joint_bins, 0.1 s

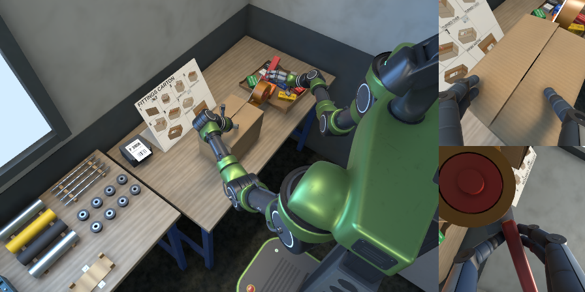R joints 53 23 60 51 -55 -107, 614 -586 245, 93 36 -2, -15 45 88, 16, tips 0 -17 145, 12 14 146, -12 18 147. L joints -28 33 60 49 -86 44, 615 -199 229, 37 -49 -79, -85 -53 -7, 108, tips 0 63 145, 12 -62 146, -12 -63 146. Torso joints 763. Base. Camera 66 544 1368, 35 -46 -82, -79 -61 1

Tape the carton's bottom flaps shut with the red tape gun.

128 127 134 125 125 133 2 128 128 128 128 128 128 128 128 128 128 128 128 128 128 128 188 128 128 128 128 128 128 128 128 128 128 128 128 128
